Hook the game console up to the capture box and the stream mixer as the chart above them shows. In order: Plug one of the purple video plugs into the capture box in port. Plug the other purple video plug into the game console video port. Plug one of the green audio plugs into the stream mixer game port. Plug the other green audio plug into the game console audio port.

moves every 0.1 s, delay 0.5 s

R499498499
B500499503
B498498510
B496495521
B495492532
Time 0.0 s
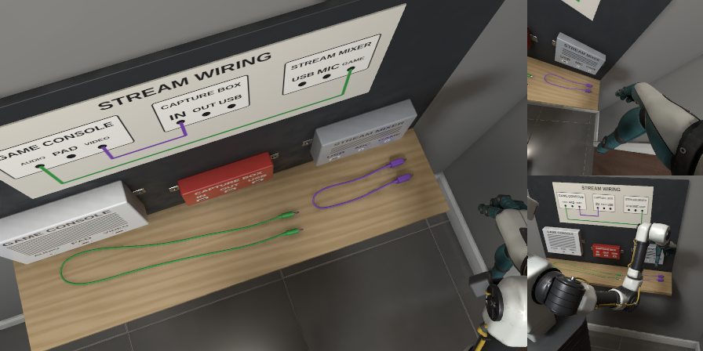C573 R590712287500600500506500600096t515488623i521606624m504606625r487607622l472604602e577727219

B494489542
B492487551
B491485560
B490483568
B489481575
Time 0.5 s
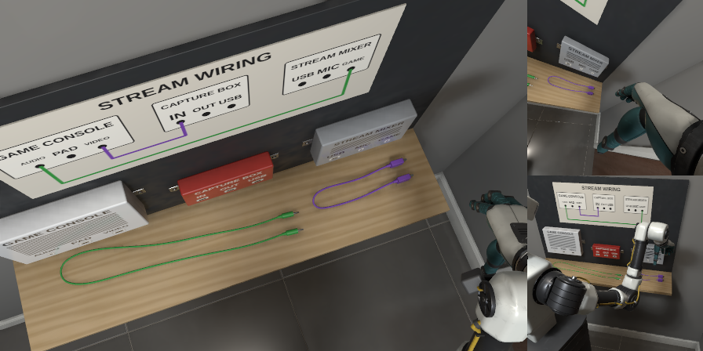C573 R586712289500600500502500600096t515488623i521606624m504606625r487607622l472604602e576727220

B488480580
B488479583
B488478585
B487478585
B488479584
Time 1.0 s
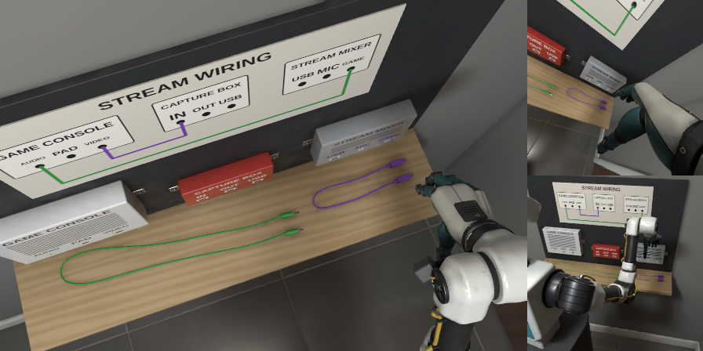C573 R565712297500600500482500598096t515488623i521606624m504606625r487607622l472604602e570727227

B488479582
B489480579
B489482572
B490483568
B491485559
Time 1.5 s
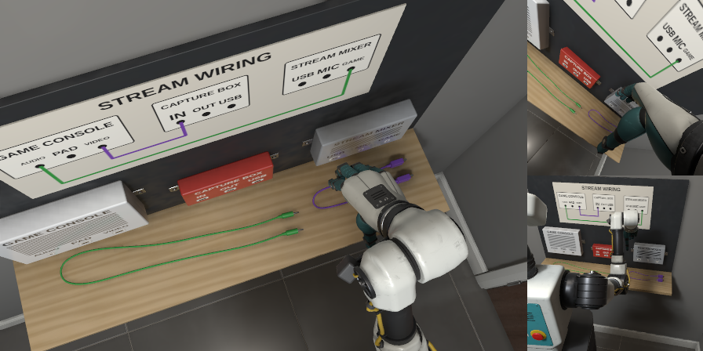C573 R533712300500600500454500589096t515488623i521606624m504606625r487607622l472604602e557727234

B492487550
B493490541
B495492532
B497495520
B499498509
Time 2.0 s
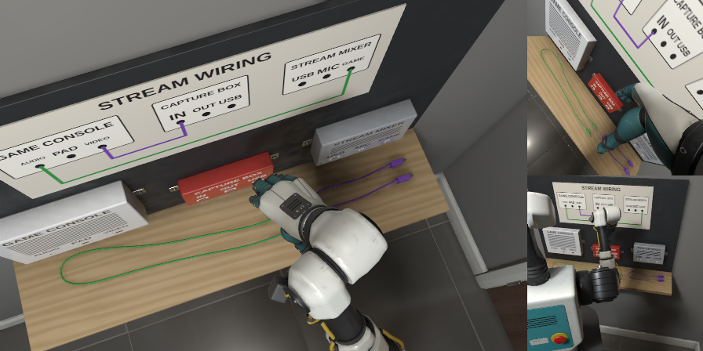C573 R504712295500600500432500573096t515488623i521606624m504606625r487607622l472604602e544727238

hold
hold
hold
hold
hold
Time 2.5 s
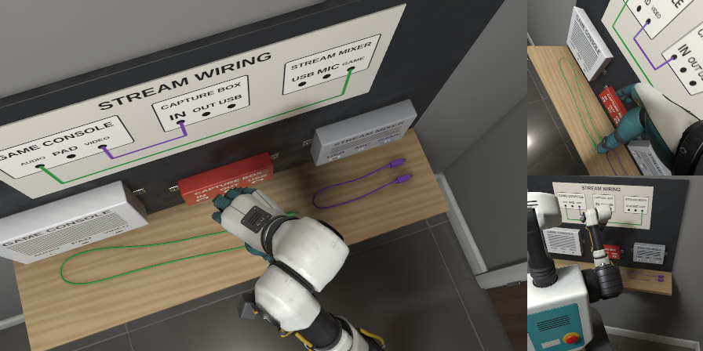C573 R492712290500600500424500565096t515488623i521606624m504606625r487607622l472604602e537727238

Ri499500500m500495500r500499500
Ri497500500m500471496r500482501l500495503
Ri495500500m501446477r501452490l503467506
Ri495500500m502447460r502438461l507440489
Rm502469455r502456449l507442460
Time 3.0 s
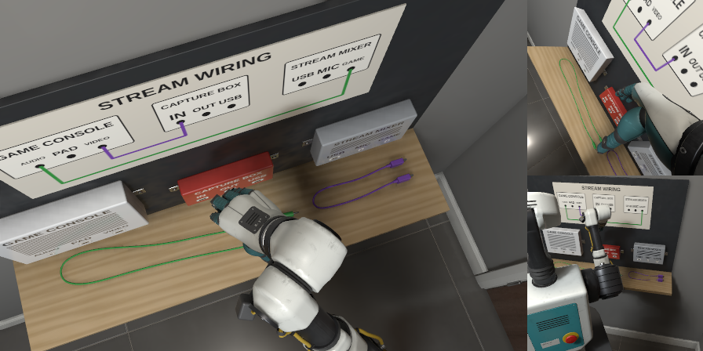C573 R491712290500600500424500565096t515488623i521606624m504606625r487607622l472604602e537727238

Rm501490471r501482461l502470455
Rr501498481l500494469
Rl501502489
Rr500500495
Rr500500498l501500498
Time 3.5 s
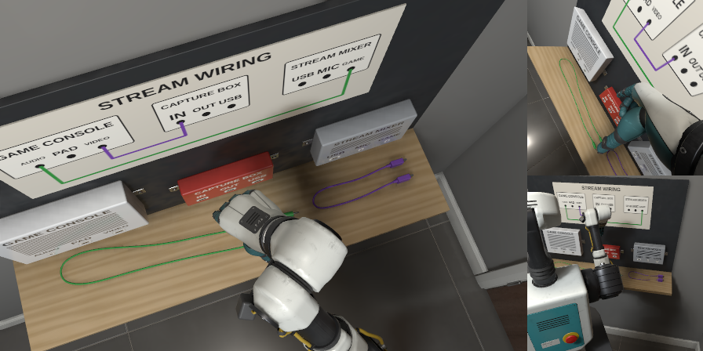C573 R491712290500600500424500565074t515488623i516605624m505548595r489547598l477555602e538727238

Rr500500498l500500499
hold
R502502498502500501500t500511501i500484500
R505510497504501502500t500512501i500483498
R510517498506503503500t500513500
R514521499507504502500
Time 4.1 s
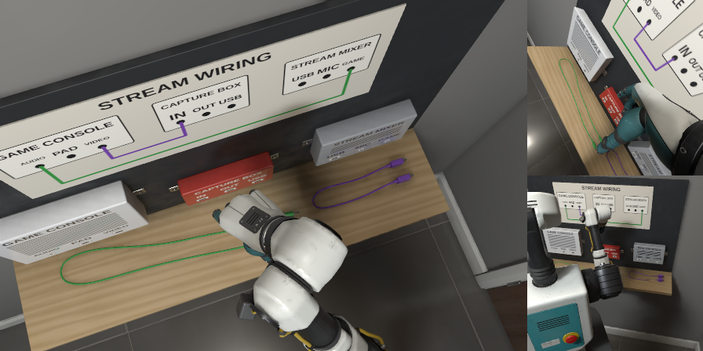C573 R491712290500600500424500565072t515488623i515605624m506544575r490540567l479539560e538727238

R518521501507504500500t500505499
R520520503506504498500t500505499i500498500m500500499
R522519504505505497500t500508501i500493500m500500498r500500499l500500499
R523518505504506496500t500500499i500500501m500499500r500500501l501500500
R524518506504506495500t500499498i500502500r500500501
R525517507504506495500t499497497m500500501
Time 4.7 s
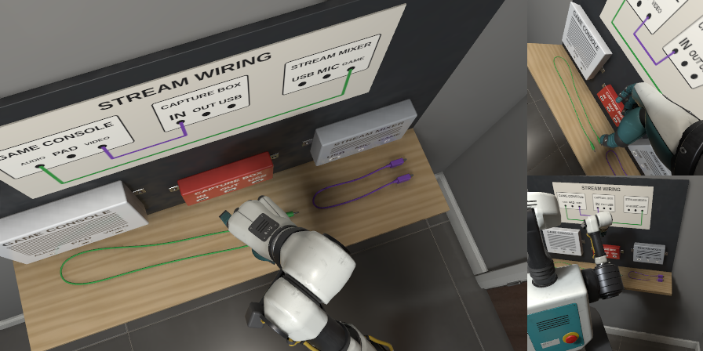C573 R495718290497600507426493567049t515502624i515588622m506544575r490540566l479539560e544735235

R526517507504506494500t498499498
R526517507504506494500r500500499
R526517507504506493500
R527516508503506493500
R527516508503506493500
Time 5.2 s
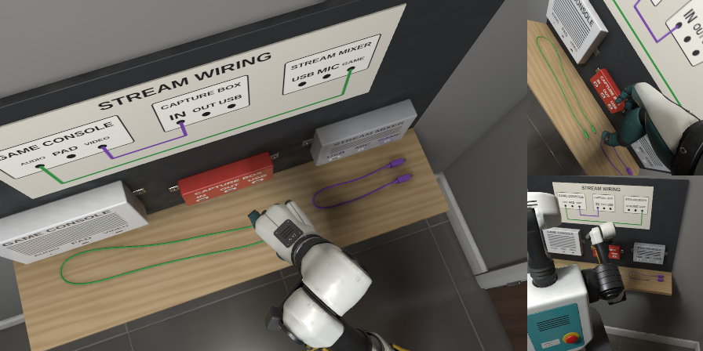C573 R506728294503599515432491573043t515507623i515587622m506543574r490540566l479539560e556742232

R527516508504506493500t501500500
R526516508504506493500
R526515508504506493500
R526515508503506493500
R527516509503505492500
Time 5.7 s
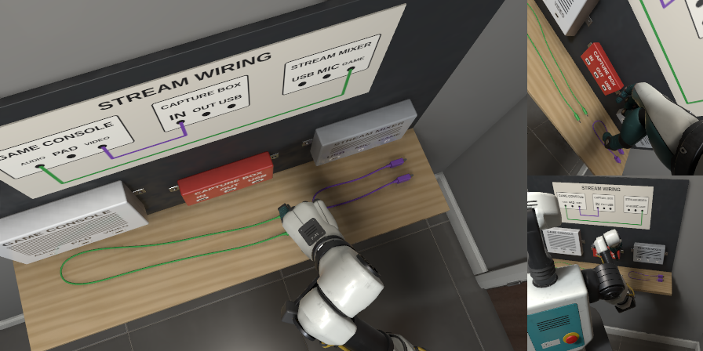C573 R519737298515597520439493579045t513506621i515588622m506544575r490540566l479539560e570746230

R527515509504505492500
R527515509504505493500
R527515509504505493500
R527515510503505493500
R527515510503505493500
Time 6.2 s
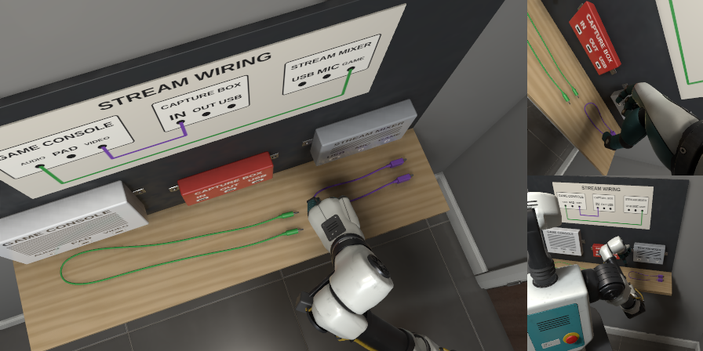C573 R533746303529593524446495584045t514506621i515588622m506544575r490540566l479539560e582747229

R527514510503505493500
R527514509504504493500
R527514509504504493500
R527515509503504493500
R527515509503503494500
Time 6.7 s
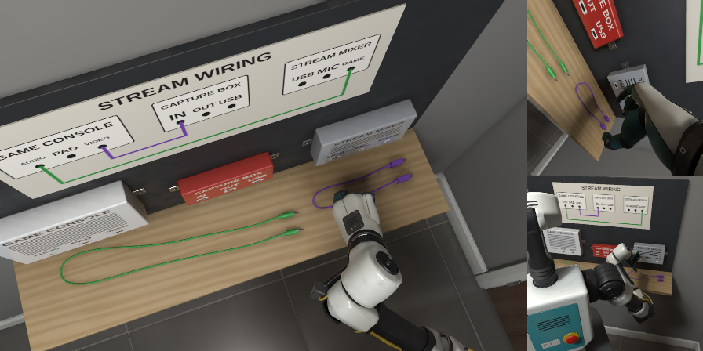C573 R548754308542587526453496588045t514506621i515588622m506544575r490540566l479539560e594745228

R526515508502503494500
R526516508502503494500
R525516507502503495500
R524518506501502495500
R522519503500502496500
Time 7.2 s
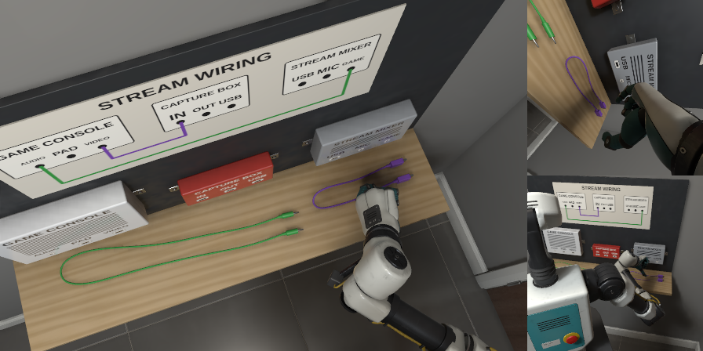C573 R562762313554580526460497592045t514506621i515588622m506544575r490540566l479539560e604742227

R519522501499501497500
R514519500499501498500
hold
hold
hold
